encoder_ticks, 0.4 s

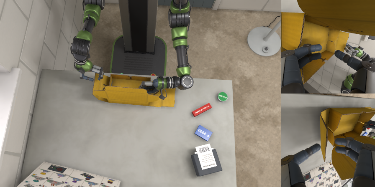R joints 1 -7 118 -10 -91 -90, 483 -178 110, 30 49 -82, -16 87 46, 34, tips 0 -27 130, 12 24 131, -12 24 131. L joints 10 6 72 102 -93 79, 514 64 95, 14 -87 -47, 7 -46 88, 30, tips 0 24 130, 12 -23 131, -12 -23 131. Torso joints 750. Base. Camera 969 108 1435, -30 -3 -95, -8 100 -1
2056,1969,3395,1930,1010,1019,34,0,-27,130,12,24,131,-12,24,131,2163,2116,2871,3204,987,2941,30,0,24,130,12,-23,131,-12,-23,131,750,0,0,2048

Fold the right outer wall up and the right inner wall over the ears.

2110,1981,3411,1998,984,967,33,0,-26,130,12,24,131,-12,25,130,2162,2125,2828,3224,974,2915,37,0,24,130,12,-30,132,-12,-31,132,749,0,0,2048
